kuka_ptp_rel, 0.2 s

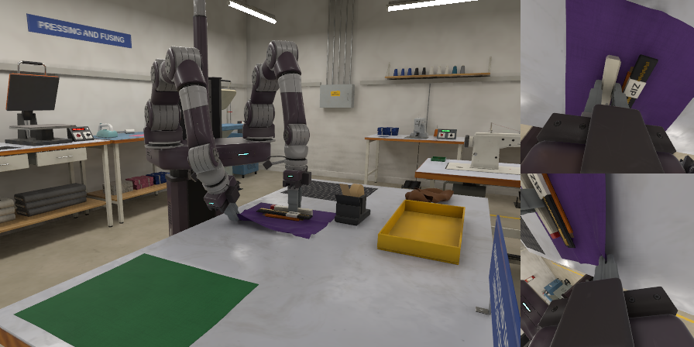R joints 2 40 32 86 40 50 -64, 399 -89 882, -28 50 -82, 39 -72 -58, 2. L joints -13 36 21 102 1 21 49, 426 105 884, -1 0 -100, 60 -80 0, 21. Torso joints 741. Base. Camera 1305 -525 1195, -85 49 -19, 50 87 0

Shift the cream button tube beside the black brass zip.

R: GRIP(0.0)
L: PTP_REL {A1 0.00, A2 -1.17, A3 -0.52, A4 0.43, A5 -0.05, A6 1.34, A7 0.05}
L: GRIP(18.6)
